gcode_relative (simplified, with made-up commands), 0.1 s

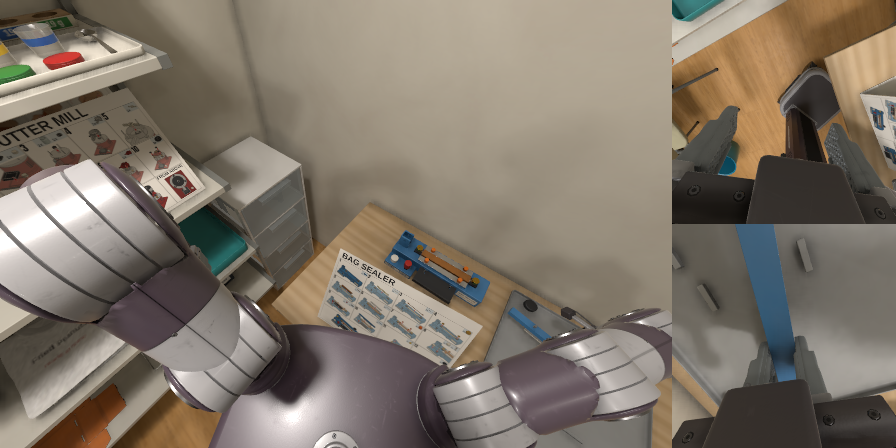R 307 -639 69, 0 -1 -100, -79 61 0, 24. L 172 409 392, 0 1 -100, 48 -88 -1, 94. Base. Camera 14 13 905, 59 14 -80, 22 -97 0

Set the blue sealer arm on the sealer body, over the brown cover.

T1 G91 G1 X6.4 Y17.3 Z8.4 A0.0 B-0.1 C6.8 S0.0
